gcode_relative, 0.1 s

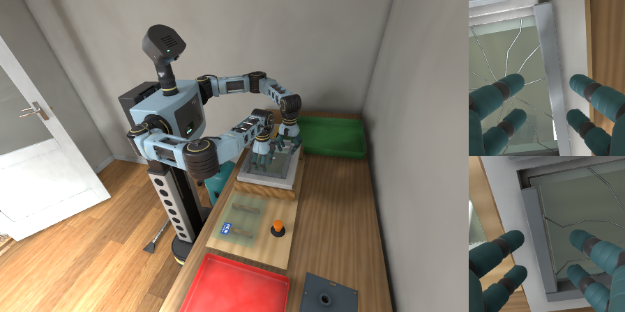R 439 -25 146, 0 0 -100, 18 98 0, 38, tips 19 -27 131, 19 27 131, -19 27 132, -19 -27 131. L 523 112 145, -1 0 -100, 98 -18 -1, 38, tips 19 27 131, 19 -27 131, -19 -27 131, -19 27 131. Base. Camera 623 -715 756, -33 72 -61, 94 33 -11

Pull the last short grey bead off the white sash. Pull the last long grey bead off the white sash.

T1 G91 G1 X1.8 Y-1.4 Z-6.4 A0.0 B0.1 C1.7 S38.0
T2 G91 G1 X1.1 Y-3.0 Z-6.0 A0.1 B-0.3 C1.8 S38.2
